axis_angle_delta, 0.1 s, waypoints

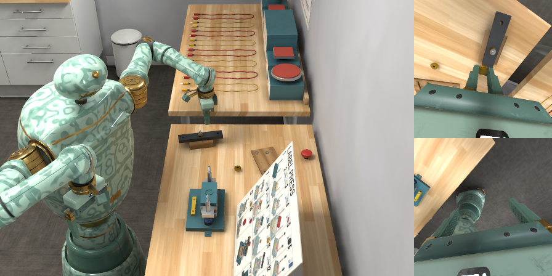R 359 -277 1143, 0 0 -100, 0 -100 0, 110. L 211 513 940, 0 2 -100, -68 73 1, 20. Base. Camera 1171 -887 2147, -45 65 -61, 84 55 -3

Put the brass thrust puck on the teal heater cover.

right position: 0.1 -0.1 0.0
left position: 5.9 -6.1 2.0; rotation: -0.02 -0.04 -1.00 15.8; gripper: 0.0
base: 0.0 0.0 0.1
